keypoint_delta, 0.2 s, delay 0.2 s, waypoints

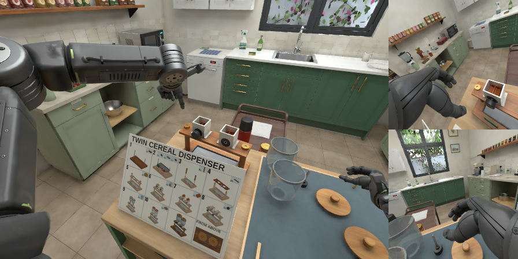R 491 453 374, -29 60 75, 88 -13 45, 27, tips 13 20 104, 20 59 106, 5 59 106, -9 33 56, -18 32 50. L -56 282 549, 20 96 19, 49 7 -87, 50, tips 13 -7 104, 20 -71 105, 5 -70 105, -8 -34 55, -18 -33 50. Base. Head 25 36. Camera 656, 0 59 81, 100 0 0

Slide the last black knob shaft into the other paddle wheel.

R486626538497448535512460524t499499500i499500500m500501500r500501499l500500500 L479424461474509515504482533t499501500i500500500m500501500r500500500l500500500 B500500500
